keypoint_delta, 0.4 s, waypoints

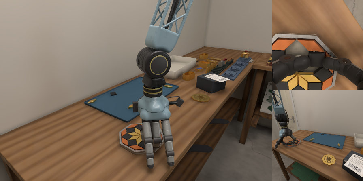R 51 427 532, 1 100 -3, 12 -4 -99, 22, tips 0 -26 158, 30 113 166, 0 19 160, -30 113 165. Camera 445, -1 41 91, 100 2 0

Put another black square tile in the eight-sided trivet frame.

R502499499502500485498501514t500503499i500501500m500496498r500500500
